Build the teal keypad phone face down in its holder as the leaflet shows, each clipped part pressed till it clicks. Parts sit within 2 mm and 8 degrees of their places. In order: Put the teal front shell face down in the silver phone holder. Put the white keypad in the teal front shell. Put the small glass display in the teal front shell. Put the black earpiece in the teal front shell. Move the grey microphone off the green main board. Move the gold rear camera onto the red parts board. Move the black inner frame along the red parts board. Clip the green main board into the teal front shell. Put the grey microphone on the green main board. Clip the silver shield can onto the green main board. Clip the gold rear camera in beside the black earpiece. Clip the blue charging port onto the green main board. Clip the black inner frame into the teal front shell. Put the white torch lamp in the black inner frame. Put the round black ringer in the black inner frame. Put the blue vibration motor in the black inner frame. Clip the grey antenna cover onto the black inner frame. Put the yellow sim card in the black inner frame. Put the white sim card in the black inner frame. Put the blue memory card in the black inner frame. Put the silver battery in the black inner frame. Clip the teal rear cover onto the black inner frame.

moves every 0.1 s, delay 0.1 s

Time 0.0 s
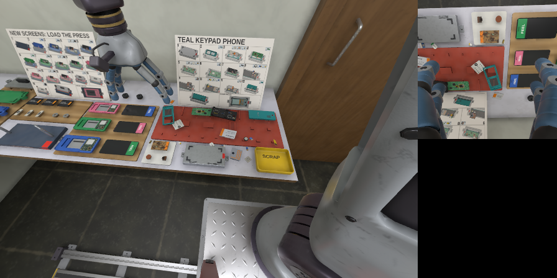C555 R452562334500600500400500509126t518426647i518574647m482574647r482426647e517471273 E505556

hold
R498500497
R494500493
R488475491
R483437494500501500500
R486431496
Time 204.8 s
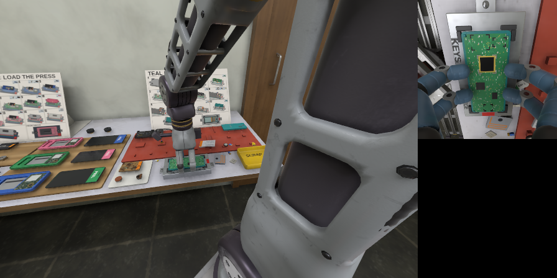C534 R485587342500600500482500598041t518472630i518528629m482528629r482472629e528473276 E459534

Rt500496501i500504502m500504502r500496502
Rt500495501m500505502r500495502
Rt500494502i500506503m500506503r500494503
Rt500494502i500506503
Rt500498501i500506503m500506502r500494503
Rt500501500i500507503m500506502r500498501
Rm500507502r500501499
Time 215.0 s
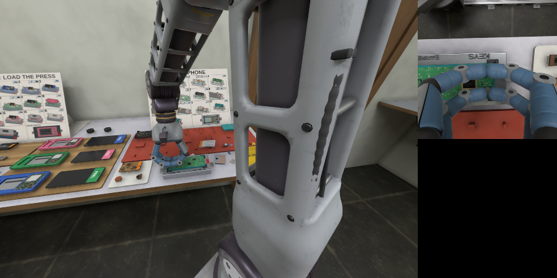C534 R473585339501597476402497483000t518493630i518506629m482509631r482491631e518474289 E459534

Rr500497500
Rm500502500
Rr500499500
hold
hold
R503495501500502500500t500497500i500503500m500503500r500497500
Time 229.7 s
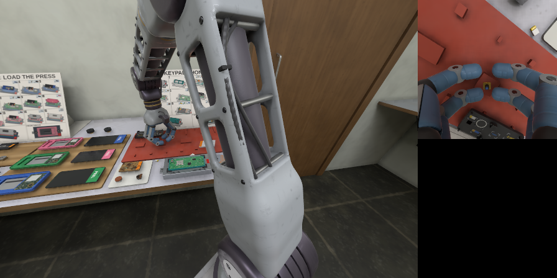C534 R455586374507599492430499428012t518486631i518514631m482513631r482486631e502483311 E459534

R500506500500501500500
R500506500
R500506499
R500505500
R500503500
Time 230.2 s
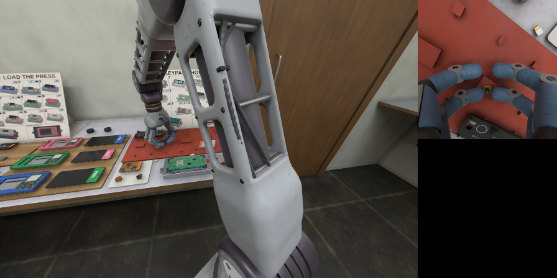C534 R456589374507599492430499429012t518486631i518514631m482513631r482486631e501483312 E459534

hold
Rt500502500i500498500m500499500r500502500
Rt500505500i500495500m500495500r500505500
Rt500505500i500495500r500505500
Rt500504500i500495500m500495500r500505500
Rt500504500i500495500m500500499r500501500
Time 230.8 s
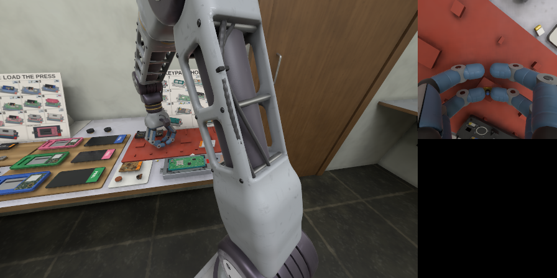C534 R456589374507599492430499429004t518490631i518510631m482511631r482489631e501484312 E459534

Rt500504500i500495500r500500499
Rt500499499i500499499m500497498r500502498
Rt500500498i500497497m500494497r500505497
Rm500494498r500505498
Rt500503498i500495497m500492496r500508496
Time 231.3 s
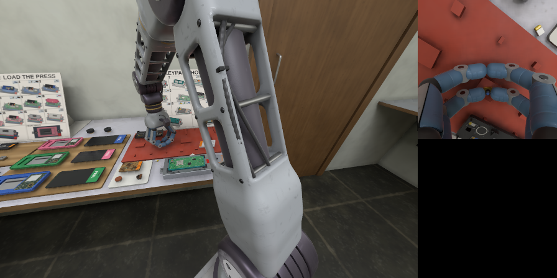C534 R456589374507599492430499429000t518492630i518506630m482512631r482489631e501484312 E459534

hold
Rt500501500i500499500m500495498r500505498
R500499500
R500497500i500499499
R500495500
R500492500
R500492500
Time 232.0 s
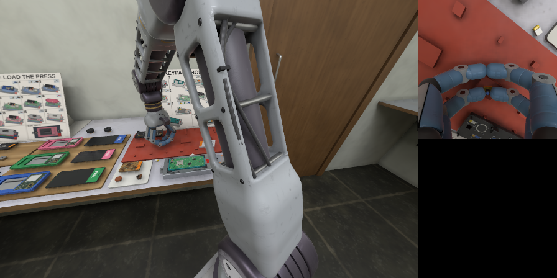C534 R456588374507599492430499429000t518493630i518506630m482511631r482489631e501483312 E459534

R500495500
hold
hold
R502494498500501500500
R507489494500502500500
R519489485500507500500
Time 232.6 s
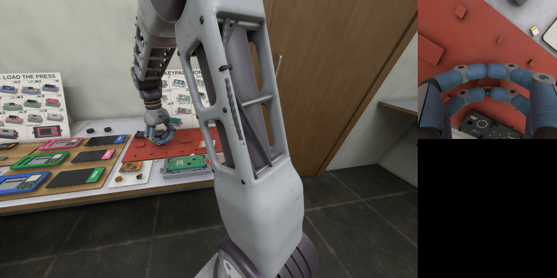C534 R456586374507599492429499429000t518493630i518506630m482511631r482489631e502483311 E459534

R532495475500512500500
R544498465500518500500
R551499459500522500500
R555499456500525500500
R554500457499525500500
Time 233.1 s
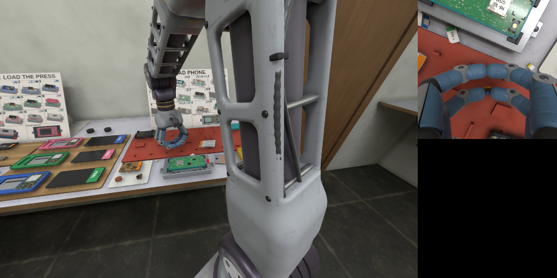C534 R473583360504600491415499448000t518493630i518506630m482511631r482489631e515476296 E459534

R549500461499522499500
R542500466499517499500
R531501475500512499500
R520503484500507499500
R510502493499503499500
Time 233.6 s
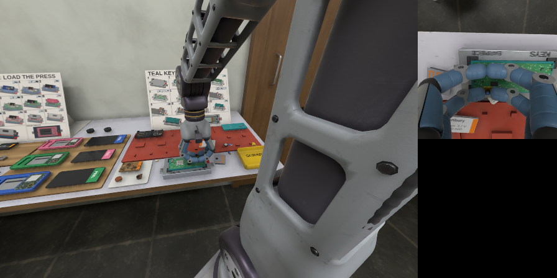C534 R495583342501600490402499480000t518493630i518506630m482511631r482489631e529473275 E459534

R503501497499501500500
R500500500
hold
hold
hold
hold
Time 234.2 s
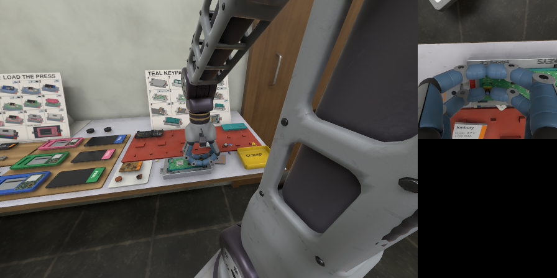C534 R498584340501599489401499483000t518493630i518506630m482511631r482489632e530473273 E459534

R500502500
R500504500
R500505500
R500504500
R500503500
hold
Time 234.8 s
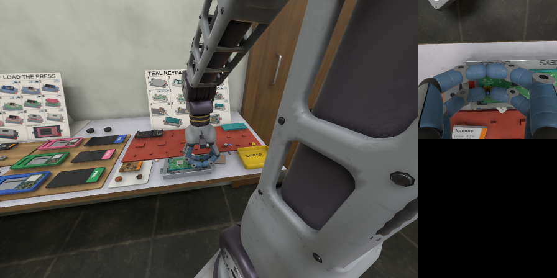C534 R498585340501599489401499483000t518493630i518506630m482511631r482489631e529473274 E459534

hold
Rt500500499
Rt500497500i500503500m500498498r500502498
Rt500495501i500507501m500502499r500498499
Rt500495501i500508501m500503499r500497499
Rm500503500
Rt500498500
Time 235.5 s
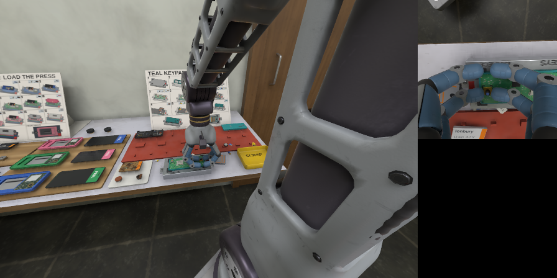C534 R498586340501599489401499483009t518487631i518512630m482513630r482487630e529473274 E459534

Ri500501500
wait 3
R500494500
R500490500
R500491500501500500500
R500497500502499500500
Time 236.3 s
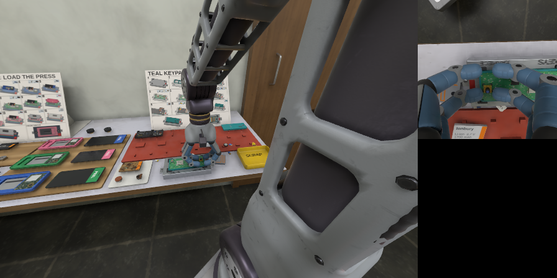C534 R498584340501599489401499483012t518486631i518514631m482514630r482486630e530473273 E459534

hold
hold
hold
Rt500504500i500496500m500497500r500503500
Rt500505500i500495500m500495500r500505500
Rt500505500i500495500m500495500
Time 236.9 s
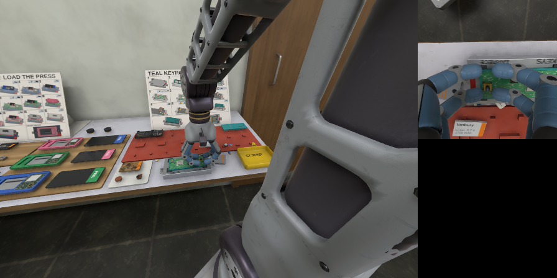C534 R498583340501600491402499482010t518487631i518513631m482514631r482486630e531473271 E459534

Rt500504500i500495500m500495500r500505500
Rt500503500i500495500m500495500r500505500
Rt500504500i500495500m500495500r500505500
Rt500500499i500498499m500498499r500502499
Rt500502499i500496498m500496498r500504498
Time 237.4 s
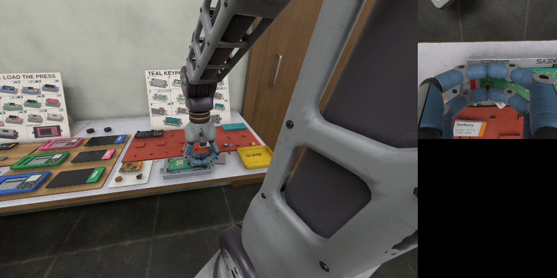C534 R498583340501600491402499482000t518494631i518507632m482507631r482493631e531473271 E459534

Rt500502498i500495497
Ri500496498
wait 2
R500503500
R500505500
R500507500i500497498r500503498
R500506500
